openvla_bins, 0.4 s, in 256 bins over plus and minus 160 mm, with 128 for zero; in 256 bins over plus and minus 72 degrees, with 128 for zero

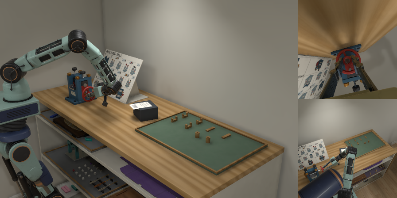R -355 -25 2174, -58 15 80, -77 22 -60, 30. Base. Camera 830, -1 -93 -36

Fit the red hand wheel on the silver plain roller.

125 127 132 128 128 128 38 128 128 128
